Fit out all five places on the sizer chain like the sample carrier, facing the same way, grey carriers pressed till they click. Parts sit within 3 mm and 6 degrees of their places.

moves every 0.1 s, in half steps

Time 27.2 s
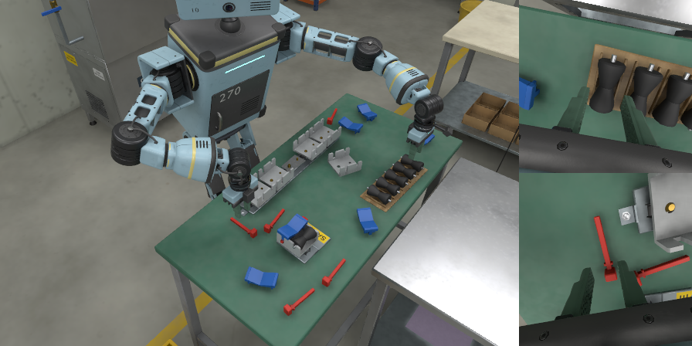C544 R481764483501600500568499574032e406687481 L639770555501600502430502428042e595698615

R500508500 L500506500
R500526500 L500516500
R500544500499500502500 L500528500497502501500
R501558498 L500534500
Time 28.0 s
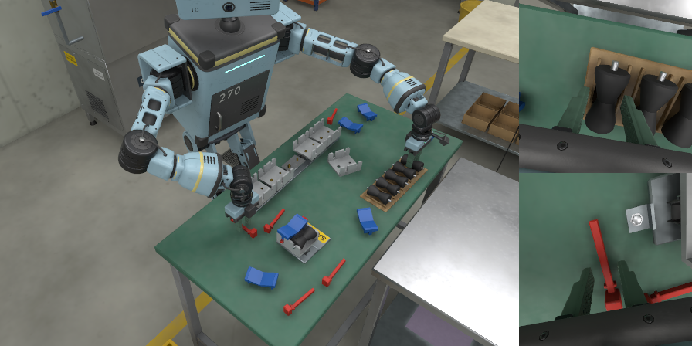C544 R482783482500600499568500574032e411694480 L639781555501600501430501429042e594704613

R500520500 L500512500
hold
hold
hold
R500500500500500500468 L499502502500500500479
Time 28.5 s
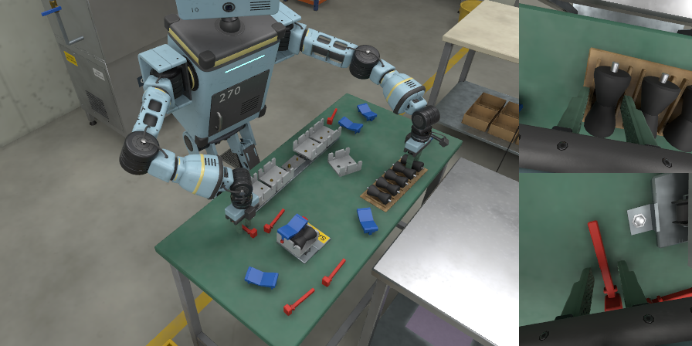C544 R481784482500600499568500574032e411696480 L639781555501600501430501429042e593705612

hold
hold
hold
hold
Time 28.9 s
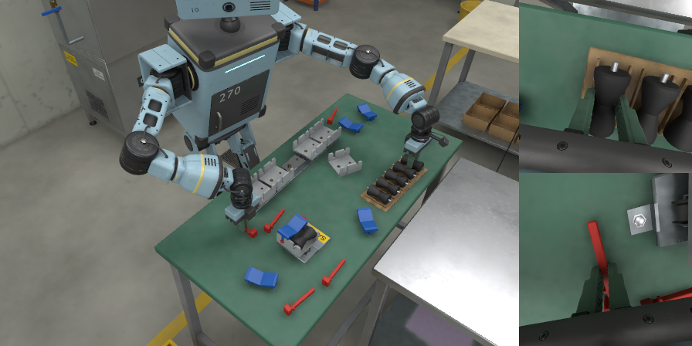C544 R481784482500600499568500574009e411696480 L639782555501600501430501429027e593705613

L500500500500500500493
R499490502500502500500 L500490500500500500504
R501472503500508500500 L500472500
R502444507498522499500 L498442499e513462516
R501416515500542500500 L495412502e516446525
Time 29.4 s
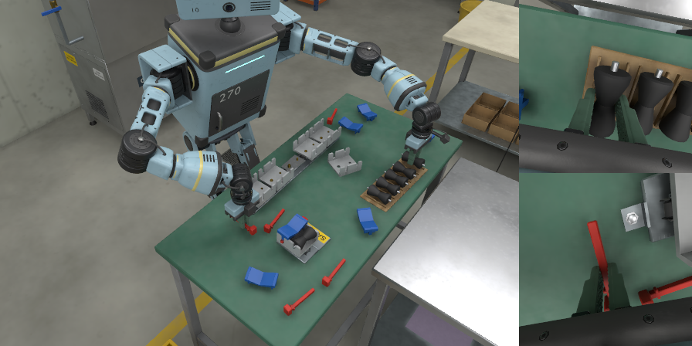C544 R482778483501600499573500568009e410693480 L639776555501600501430501429027e595701615

R503404522500560500500 L485404512e520444539
R506412525500574500500 L470416517500498500500
R504440529502582501500e502474501 L456450528
R507468528502584501500e504482499 L443474534
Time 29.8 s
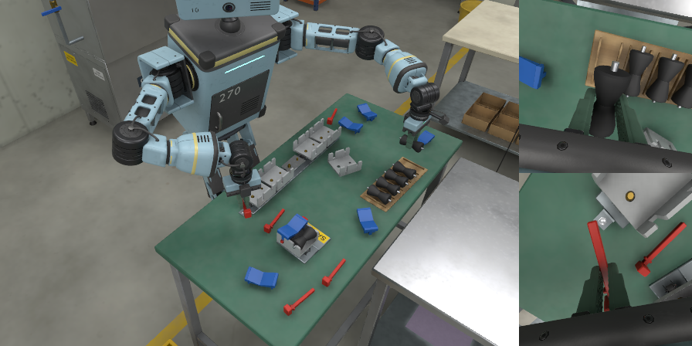C544 R482761488501600499597499523009e407686481 L633759558501600501430502428027e599691626

R505492527500584500500e509494499 L429494542
R507500528500584500500e507500498 L418500549501498503500
R507500528500584500500e513502498 L413502551
R505500527500584500500e511502498 L413500551500498500500
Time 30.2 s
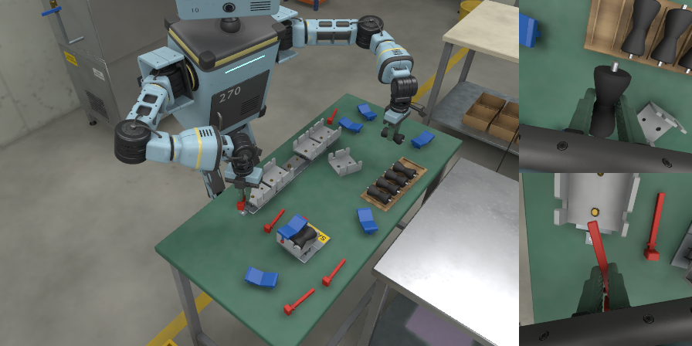C544 R484759494501600499593499462009e409685480 L617758568501600501431501428027e600688641

R505502527500584500500e511502498 L413502551500498500500
R505500527501584498500e511502500 L412500553
R507498528501584498500e511502500 L413498551501498503500
R505500527502584501500e513504498 L413502551501496503500
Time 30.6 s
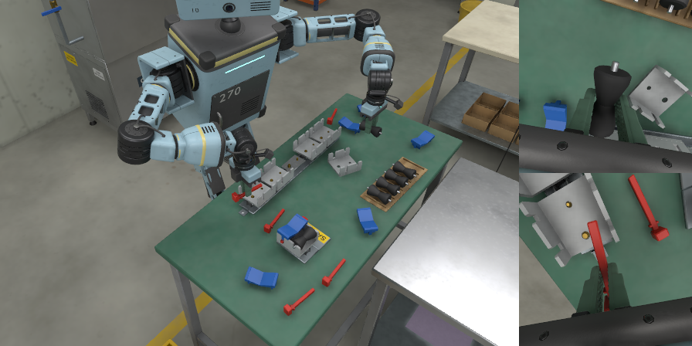C544 R485759500501600499554499416009e411686480 L598758579501600501432501427027e600688654

R505500527502584501500e515504499 L413502551
R507500528500586500500e515502499 L412500553
R507500528500586500500e515502499 L413500551500498500500
R505504527500584500500e515506499 L418506549
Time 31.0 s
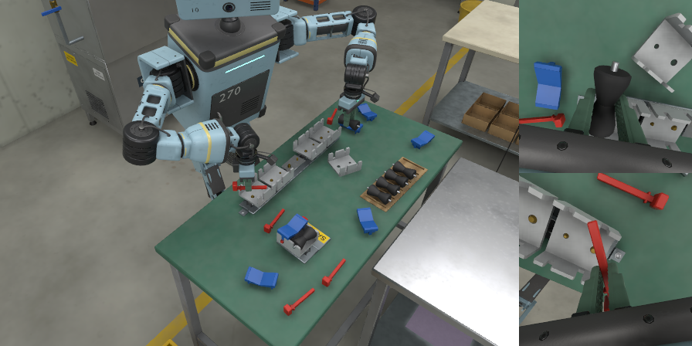C544 R486759506501600499494500400009e415686480 L580758590501600500434501425027e598689663

R504510525500580500500e515508499 L429510542502498501500
R504516525500576500500 L442516536
R503516520500562500500 L459518525
R503512514500542500500 L473514516
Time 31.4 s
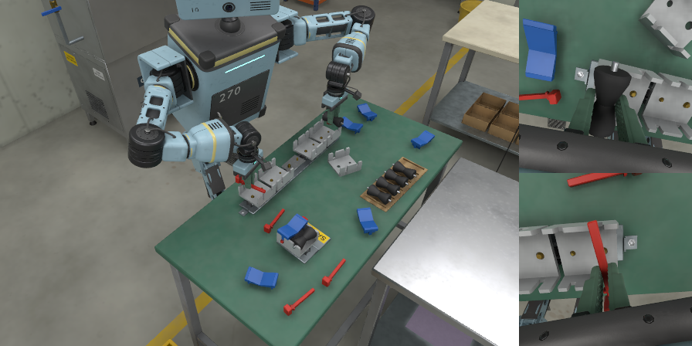C544 R487762511501600499443500418009e418689480 L567761598501600501434502425027e597691666

R502508507500524500500 L484508509
R501504503
hold
hold
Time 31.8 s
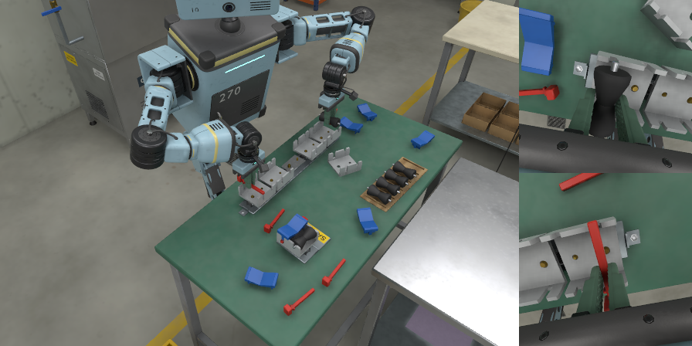C544 R487763512501600499435500424009e419690480 L565762599501600501434501425027e597691666

hold
R501502498501502498500 L502502501499500502500
R501504498 L503508499
R500510500 L500518500
R500514500 L500526500
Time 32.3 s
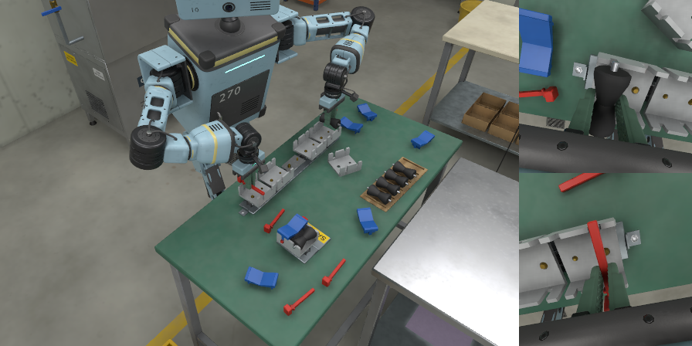C544 R487764512502600499434501425009e419691480 L565764599500600501434501425027e597692666

R500510500 L500528500
L500526500
L500524500
L500520500
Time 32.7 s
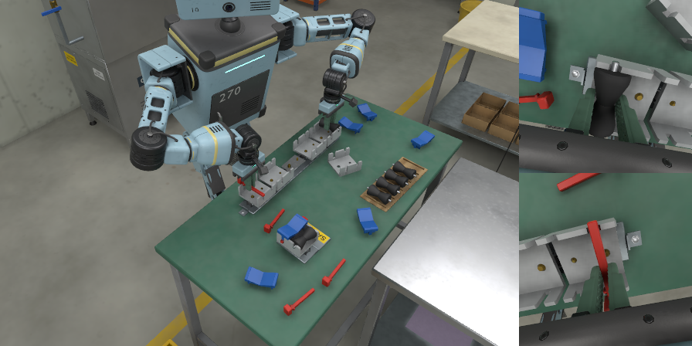C544 R487766512502600499434501425009e419691480 L565770599500600501434501425027e597694665

L500512500
hold
hold
R500516500
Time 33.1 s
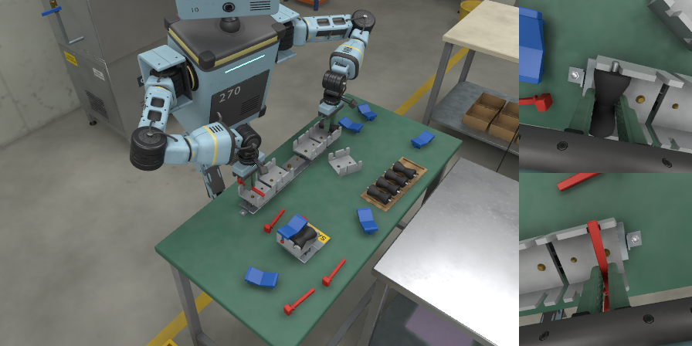C544 R487766512502600499434501425009e419691480 L565771599500600501434501425027e597694665

R500530500
R500532500
R500524500
R500514500
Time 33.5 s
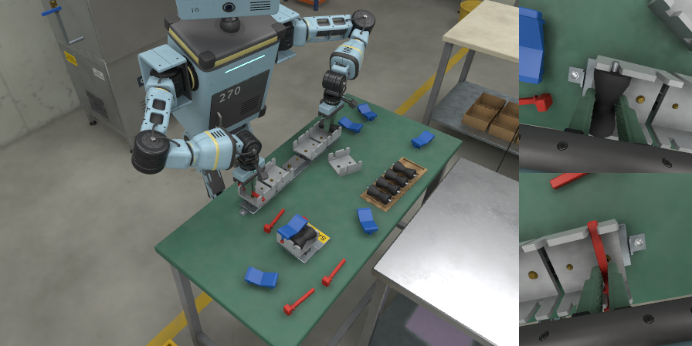C544 R487772512502600499434501425009e419695480 L565771599500600501434501425027e597695665

hold
hold
R502500501500500500512 L500504500500500500511
hold
